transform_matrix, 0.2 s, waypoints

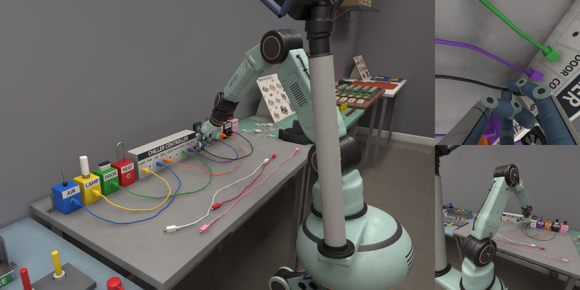R 548 -114 857, 48 0 -88, 88 0 48, 15, tips 0 28 103, 9 3 145, -8 3 146. Base. Camera -253 933 1354, 53 -77 -34, -82 -57 1
matrix: -0.004 0.879 0.477 0.548 1.000 0.003 0.004 -0.114 0.003 0.477 -0.879 0.857; gripper: 0.015; thumb: 0.000 0.028 0.103; index: 0.009 0.003 0.145; middle: -0.008 0.003 0.146
base: 0.000 0.000 0.000

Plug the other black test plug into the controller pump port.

matrix: -0.004 0.878 0.479 0.555 1.000 0.003 0.004 -0.114 0.002 0.479 -0.878 0.858; gripper: 0.000; index: 0.003 0.005 0.143; middle: -0.003 0.003 0.143
